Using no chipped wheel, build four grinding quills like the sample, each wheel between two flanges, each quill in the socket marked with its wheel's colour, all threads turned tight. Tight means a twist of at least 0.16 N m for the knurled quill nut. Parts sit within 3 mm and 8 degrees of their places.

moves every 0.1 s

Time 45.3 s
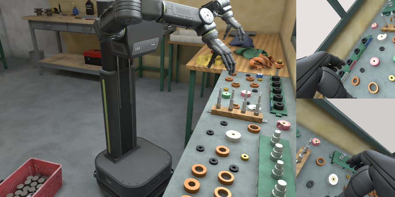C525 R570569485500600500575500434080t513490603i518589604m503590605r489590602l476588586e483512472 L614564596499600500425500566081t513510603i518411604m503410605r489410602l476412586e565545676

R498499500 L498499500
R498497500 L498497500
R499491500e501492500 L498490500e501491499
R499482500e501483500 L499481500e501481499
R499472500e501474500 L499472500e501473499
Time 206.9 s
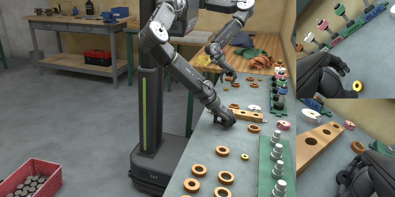C525 R581633482508598519592500461016t514519590i514557592m505536562r492534555l482533550e502538481 L608618574500600500401500513038t513486604i520435605m505435605r492466555l482467550e629524610

R499499501i501495498m500500497
R499493501r500500497l501500498
R501486503t500501500i501496499m500500497l501500498
R509478511500499500500m500500497r500500498
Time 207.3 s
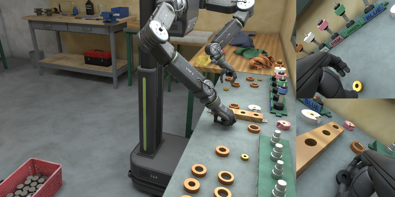C525 R581631482508598519592500461014t514520590i514557591m505537559r492534553l483533548e502537481 L608618574500600500401500513038t513486604i520435605m505435605r492466555l482467550e629524610

R519473521
R531470531500498500500i500496499r500501499l500501499
R539468539500498500500
R544468544500497500500
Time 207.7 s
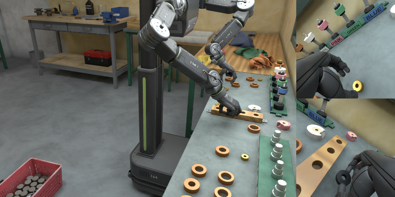C525 R589623490508598519593500463015t514519591i514557592m505537557r492534551l482533546e504536480 L608618574500600500401500513038t513486604i520435605m505435605r492466555l482467550e629524610

R547469547t500502499r500501499e524521500
R548471549500497499500i501495499l500500499
R549474550t500503498i501494498m500501499r500501498
R549476550501497499500m500501498r500500498l500500498
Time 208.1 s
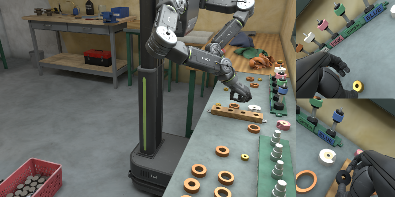C525 R604614505507598519594500465014t514520591i514557592m505537556r492535550l482534545e512544481 L608618574500600500401500513038t513486604i520435605m505435605r492466555l482467550e629524609

R550477550t500504498
R550478550500497500500m500500498r500501498
R550479550500497500500t500501499i501496498l500501499
R550480551m500499500r499500500l500501500
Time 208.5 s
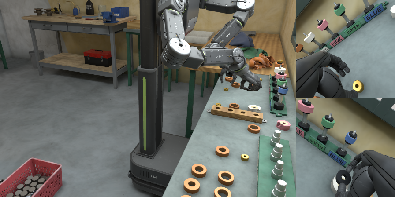C525 R619607520507598520595500468014t515520591i514557592m505537554r492536548l482534544e527555485 L608618574500600500401500513038t513486604i520435605m505435605r492466555l482467550e629524609

R551480551500497499500t499500499m500500502r500499502l500500501e561523523
R551481551e563518526
R551482551500497499500i500496499m500500502l500499502
R550483551
